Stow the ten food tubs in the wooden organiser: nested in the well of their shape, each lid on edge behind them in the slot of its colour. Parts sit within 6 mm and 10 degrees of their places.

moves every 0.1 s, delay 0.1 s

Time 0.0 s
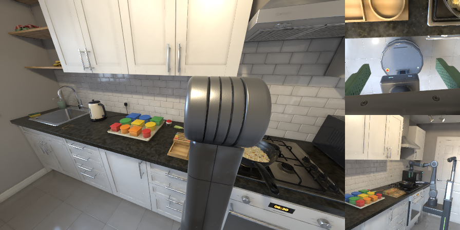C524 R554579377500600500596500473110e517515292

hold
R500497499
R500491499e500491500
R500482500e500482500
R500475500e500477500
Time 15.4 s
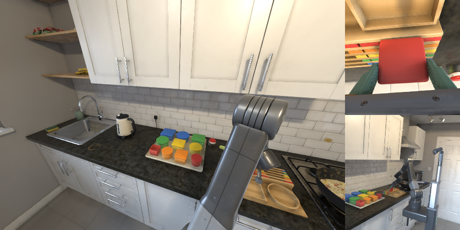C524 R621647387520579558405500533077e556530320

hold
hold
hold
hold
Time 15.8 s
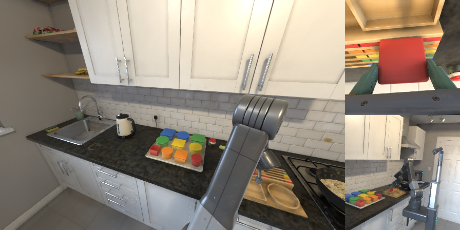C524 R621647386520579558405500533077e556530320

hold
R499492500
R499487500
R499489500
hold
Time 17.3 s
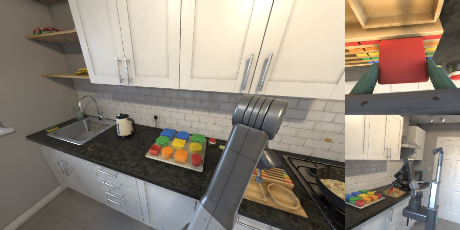C524 R621647387520579558405500533077e556530320

R498505499
R499499499
hold
R499499500
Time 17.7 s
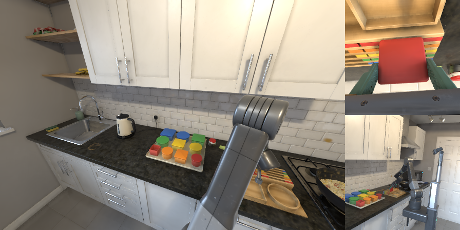C524 R622647387521578559405501532077e557530321

hold
hold
hold
R499492499
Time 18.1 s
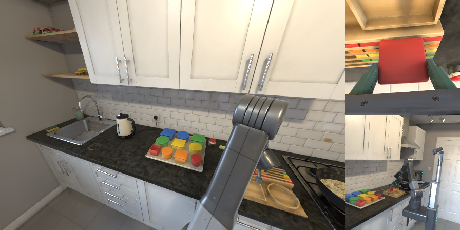C524 R621647387520579558405500533077e556530321

R498487499
R498489499
hold
hold
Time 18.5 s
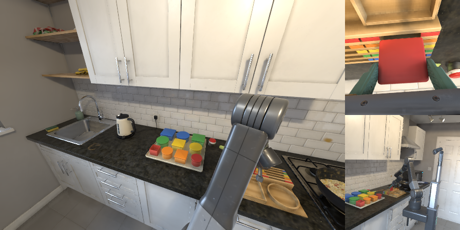C524 R621644387520579558405500533077e555529319

hold
hold
R499501499498500500500
R499503498497500500500
R499504499
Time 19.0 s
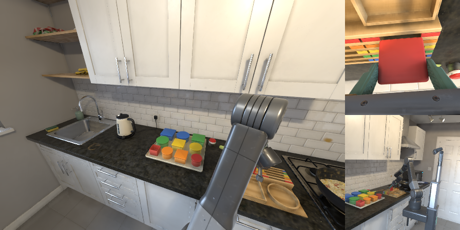C524 R621644387520580557405500532077e554529319

R499505499499500500500
R499505499
R499505499
R499505499
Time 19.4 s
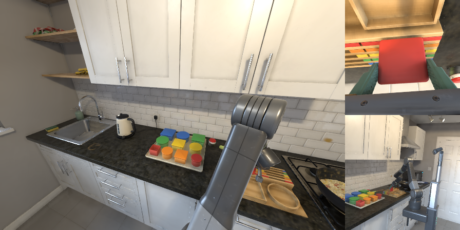C524 R621647386520581556405501533077e555530321

R499505499
R499499499
hold
hold
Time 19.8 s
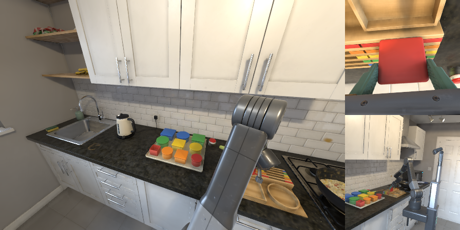C524 R621647386520580556405501532077e556530321

hold
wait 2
R498492500500500501500
R498487500
R499489499
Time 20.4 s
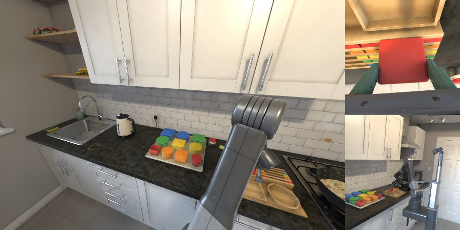C524 R621647386519581556405500532077e555530321

hold
hold
hold
R498500499499500500500
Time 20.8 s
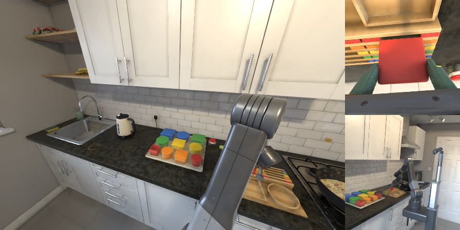C524 R621644386519581556405500533077e554529320

R498502499
R498504499
R499505499
R499505499
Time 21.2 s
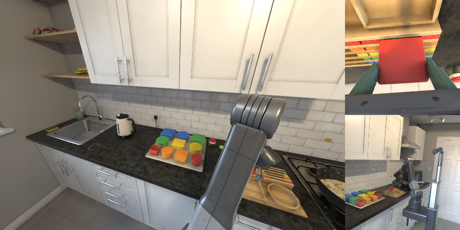C524 R621645386519581555405500532077e555529320

R499505499
R499505499
R499505499
R499499499
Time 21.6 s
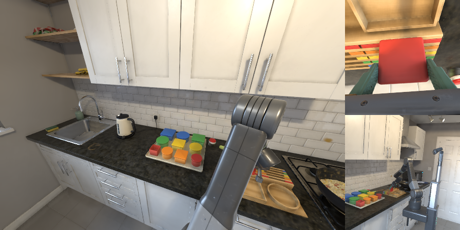C524 R621648386519581555405500532077e556530321

hold
hold
hold
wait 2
R499492500501500500500
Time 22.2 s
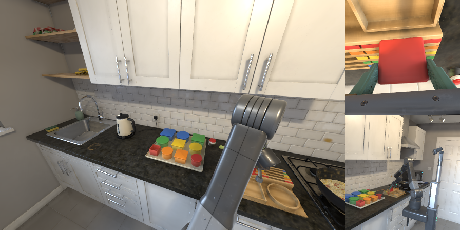C524 R621647386519581555405500532077e556530321

R499487500
R499489499
hold
hold
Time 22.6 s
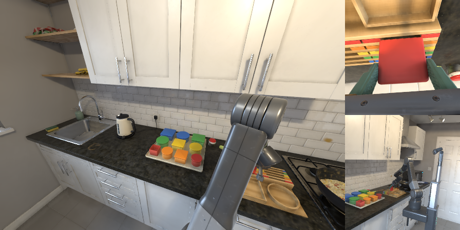C524 R621644386519581556405500533077e554529320

hold
R499500499
R499502500
R499504500500500499500
R499505500
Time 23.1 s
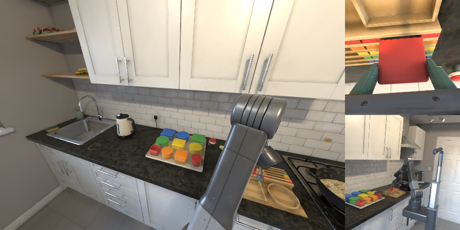C524 R621645386519581556405500533077e555529320

R498505499
R499505499
R499505499
R499505500
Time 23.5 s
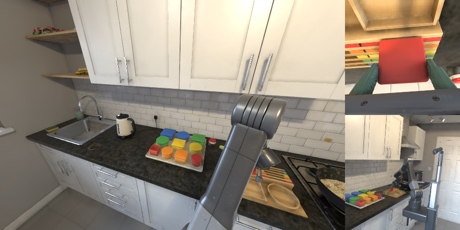C524 R621647386519581555405500532077e556530321

R499499499
hold
hold
hold
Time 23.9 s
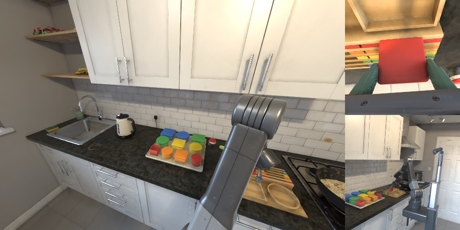C524 R621647386520581556405500533077e556530321

hold
hold
R499496501505500499500
R499492502509500497500
R500490502511500497500
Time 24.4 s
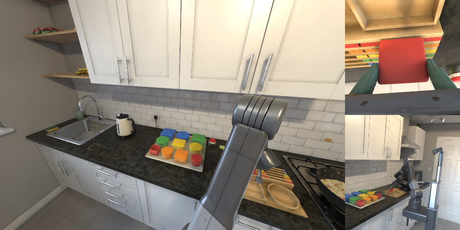C524 R621647386520578559405500533077e556530320

R500490502511500497500
R500494501507500498500
hold
hold
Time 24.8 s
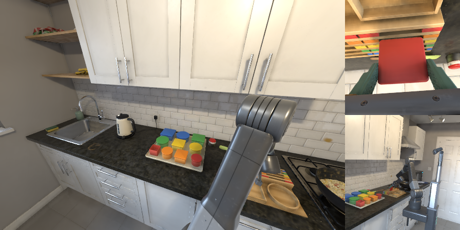C524 R622644388523570568405500533077e557529317

hold
R499501499
R499504499500501499500
R498505499
R498505500
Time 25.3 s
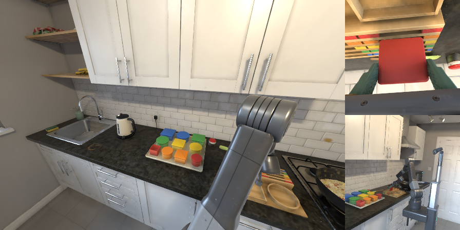C524 R622645387524570568406500533077e558529317

R499505500
R499505499
R499505499
R499505499
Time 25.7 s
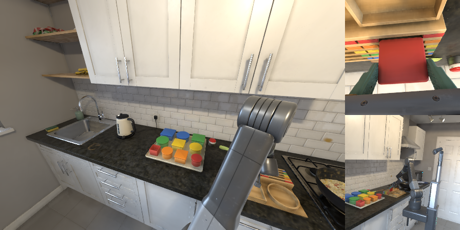C524 R622647387524570568406500533077e559530318

R499505500
R498505500
R498505499
R499504499
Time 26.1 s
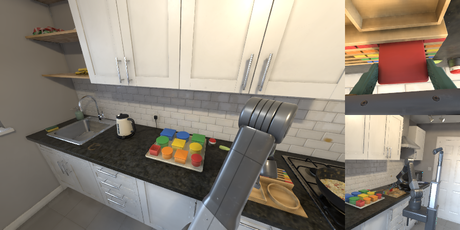C524 R622650388524569568406500533077e561532319

R499504499
R499505500
R499505500
R499505499
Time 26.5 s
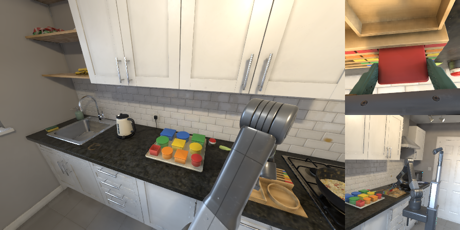C524 R622652387524569568406500533077e562533320

R499505499
R499505499
R499504500
R498505499
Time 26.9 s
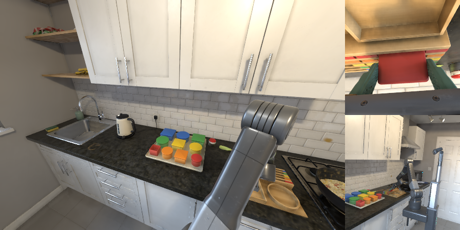C524 R622655387524569568406500533077e564534321

R498505499
R499504499
hold
hold
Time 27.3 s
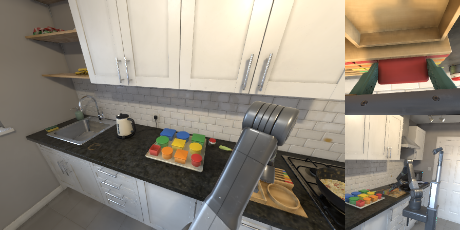C524 R622657387524569568406500533077e565535322

R499500500500500500522
hold
hold
hold
hold
